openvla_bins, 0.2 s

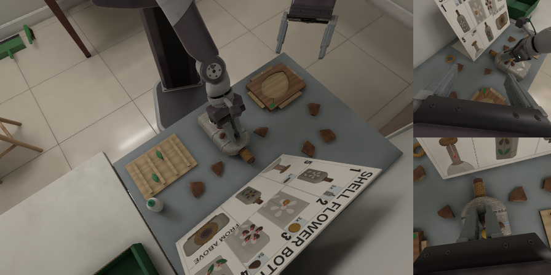R 86 -7 663, 34 74 58, -81 54 -22, 17. L 238 -222 557, -17 95 25, -92 -25 30, 94. Base. Camera 675, -2 -39 -92

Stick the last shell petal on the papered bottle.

127 128 128 128 128 129 87 128 128 128 128 128 128 255 128 128 128
